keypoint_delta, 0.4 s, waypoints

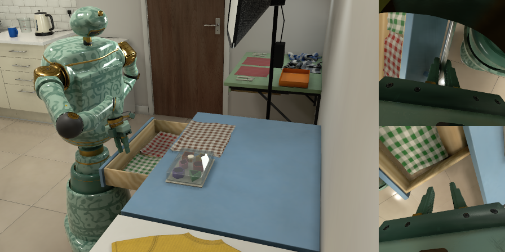R -305 781 1418, 19 97 -14, 81 -24 -54, 34. L -362 941 1774, 39 83 -40, -82 51 25, 12. Base. Camera 1638, -1 43 90, 100 2 0

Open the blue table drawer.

R499500500 L489503503497501501491507503 B500500500
